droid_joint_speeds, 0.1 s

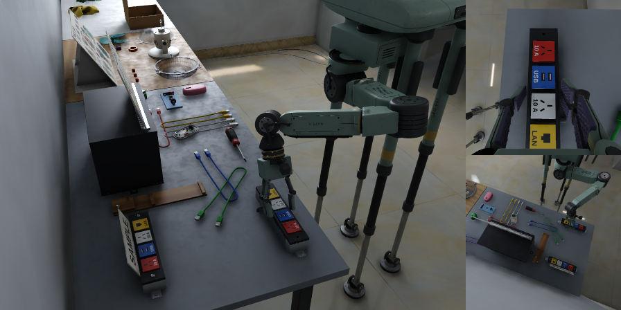R joints -76 102 93 124 102 95 -124, 637 202 811, 9 42 -90, 98 -22 0, 62. Torso joints 590. Base. Camera 1228 904 1632, -43 -70 -57, -85 53 0

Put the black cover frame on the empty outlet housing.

[0.00, 0.00, 0.00, 0.00, 0.00, 0.00, 0.00, 0.42, 0.000, 0.000, 0.000, 0.00]
